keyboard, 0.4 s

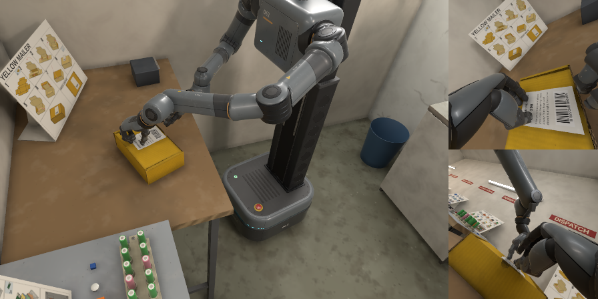R -173 837 934, -55 50 -67, -25 -87 -44, 12, tips 17 33 123, 25 62 124, 6 61 124, -13 40 66. L -269 853 849, -3 100 1, 94 3 -34, 23, tips 17 -27 123, 25 -67 125, 6 -67 125, -13 -40 67. Base. Camera 1743, 4 72 69, 100 -5 0

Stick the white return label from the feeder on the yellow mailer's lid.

R> d4 r8 w18 L> a1 r2 w1 z4 thumb 0 1 0
